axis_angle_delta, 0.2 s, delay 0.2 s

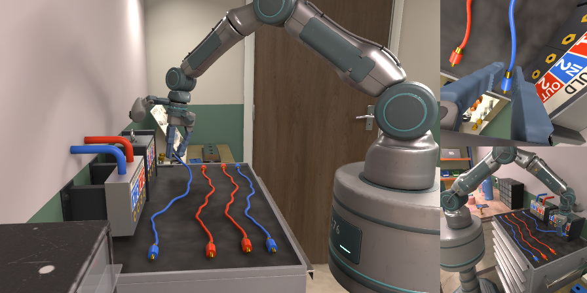R 576 -393 1039, 17 4 -99, 95 27 17, 17. Camera 567 707 1336, -14 -96 -24, -99 14 0

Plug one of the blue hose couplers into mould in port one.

position: -1.4 7.8 0.6; rotation: 0.05 -0.04 1.00 35.5; gripper: 0.8
